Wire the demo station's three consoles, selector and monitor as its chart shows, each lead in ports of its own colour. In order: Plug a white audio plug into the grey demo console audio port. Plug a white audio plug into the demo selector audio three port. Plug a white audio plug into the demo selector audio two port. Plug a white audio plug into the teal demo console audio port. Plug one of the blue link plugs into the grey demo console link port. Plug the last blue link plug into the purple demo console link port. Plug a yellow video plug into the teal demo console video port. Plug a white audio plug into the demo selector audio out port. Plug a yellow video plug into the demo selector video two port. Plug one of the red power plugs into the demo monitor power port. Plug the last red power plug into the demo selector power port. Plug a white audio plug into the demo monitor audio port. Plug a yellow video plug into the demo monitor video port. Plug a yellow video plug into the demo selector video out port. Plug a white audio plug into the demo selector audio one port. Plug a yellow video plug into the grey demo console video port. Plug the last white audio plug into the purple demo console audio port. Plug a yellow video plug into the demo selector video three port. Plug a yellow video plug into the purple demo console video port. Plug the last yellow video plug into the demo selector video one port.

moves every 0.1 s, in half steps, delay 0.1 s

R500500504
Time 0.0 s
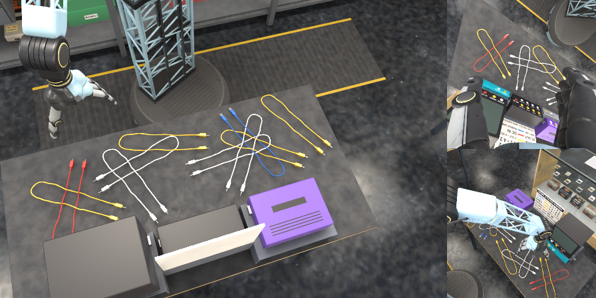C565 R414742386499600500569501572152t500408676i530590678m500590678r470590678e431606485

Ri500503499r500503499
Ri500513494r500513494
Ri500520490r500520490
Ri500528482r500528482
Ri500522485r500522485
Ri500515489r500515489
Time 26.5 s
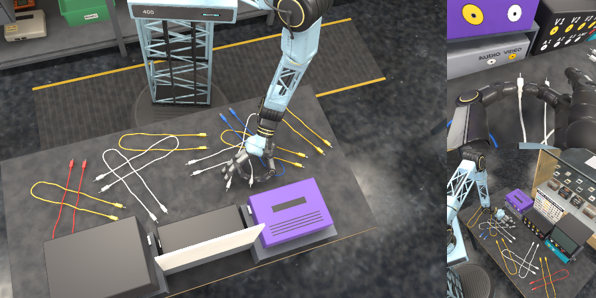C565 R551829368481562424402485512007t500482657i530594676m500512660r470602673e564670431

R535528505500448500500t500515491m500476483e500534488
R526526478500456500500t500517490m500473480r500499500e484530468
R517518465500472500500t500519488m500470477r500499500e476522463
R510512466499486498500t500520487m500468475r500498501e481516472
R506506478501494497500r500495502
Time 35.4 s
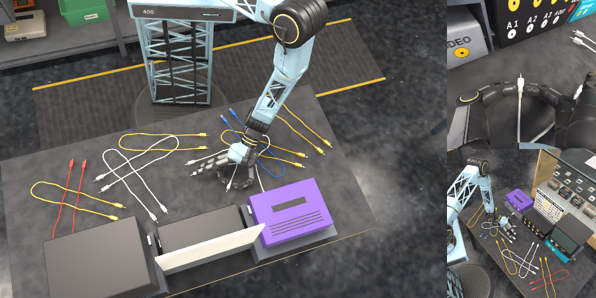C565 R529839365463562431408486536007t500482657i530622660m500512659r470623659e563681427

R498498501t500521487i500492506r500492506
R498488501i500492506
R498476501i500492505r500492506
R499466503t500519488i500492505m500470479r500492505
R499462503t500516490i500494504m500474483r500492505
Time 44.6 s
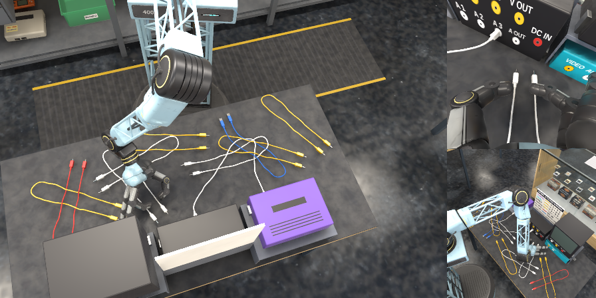C565 R462832346544562435426485435028t500473657i530625656m500524660r470625657e491690387

R522516490501502502500t500502500m500499500
R540530477t500506500m500495500e530520503
R534532483500502500500
R511524496m500495500
R498518504t500503500m500495500
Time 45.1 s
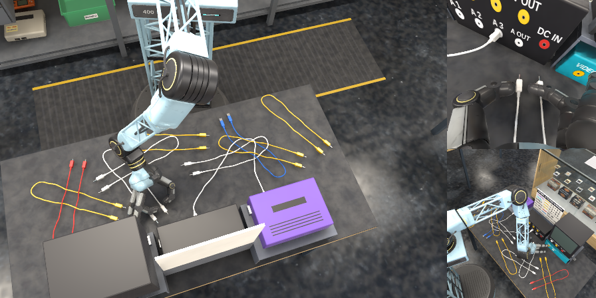C565 R468837342544562435425485436021t500477657i530625656m500521660r470625657e495693387

R497514502m500495500
R501508502t500503500m500495500
Rt500503500m500495500
Rt500503501m500495500
Rt500499501m500499500
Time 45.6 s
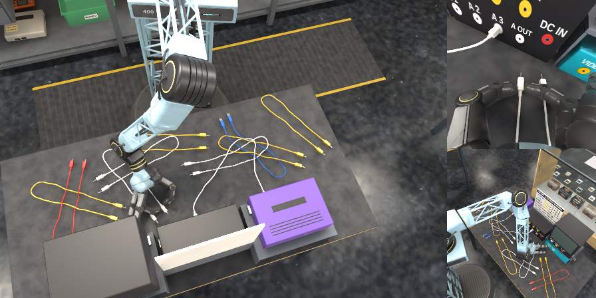C565 R468839343544562435425486436011t500480657i530625656m500515660r470625657e494695387

Rt500507497i500496503m500488493r500496503
Rt500514491i500493506m500476483r500493506
Rt500520487i500493506m500469476r500493506
Ri500492506r500492506
R501498502t500521487i500492506m500469477r500492506
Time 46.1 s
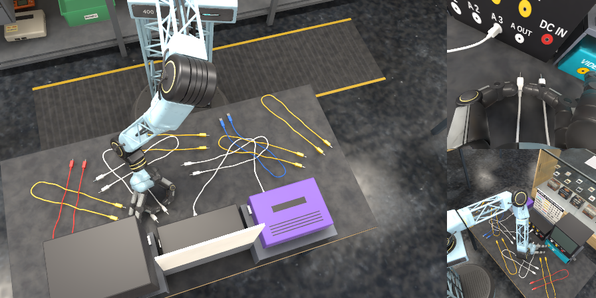C565 R468839342543562435425485436007t500482657i530620661m500512659r470622659e494695387

R501488502i500492506m500469478r500492506
R500476500i500492505r500492506
R498466501i500492505m500469477r500492505e504476502
R499462503t500518489i500492505m500472481r500492505e509472504
R501464502t500515491i500492505m500477485r500492505
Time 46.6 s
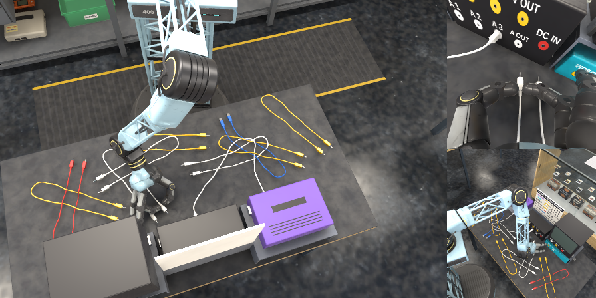C565 R467834342543562435425485436006t500483657i530608670m500512659r470612667e495690388

R501478502t500512494i500492504m500481489r500492505
Rt500509495i500491504m500485492r500492505
Rr500491504
Ri500495502m500485491r500492504
hold
